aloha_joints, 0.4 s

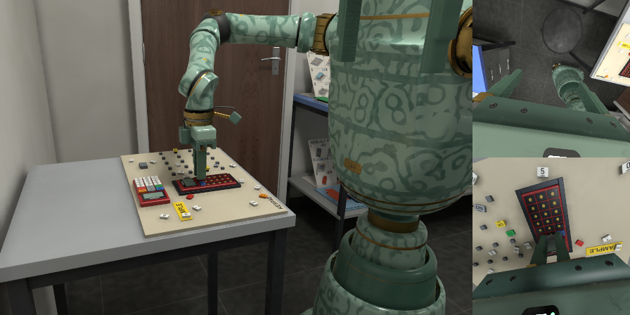R joints 105 32 -117 102 -112 77 -132, 481 -151 44, 0 0 -100, 1 100 0, 16. L joints -4 136 22 104 164 -99 56, 431 344 350, 0 0 -100, 0 -100 0, 110. Torso joints 281. Base. Camera 720 652 372, -36 -87 -33, -93 38 2
[-0.070, 2.374, 0.383, 1.816, 2.863, -1.720, 0.976, 1.00, 1.841, 0.558, -2.049, 1.782, -1.955, 1.340, -2.301, 0.15, 0.281, 0.000, 0.000, 0.000]

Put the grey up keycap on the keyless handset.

[-0.070, 2.374, 0.383, 1.816, 2.863, -1.720, 0.976, 1.00, 1.833, 0.553, -2.051, 1.771, -1.950, 1.337, -2.316, 0.12, 0.281, 0.000, 0.000, 0.000]
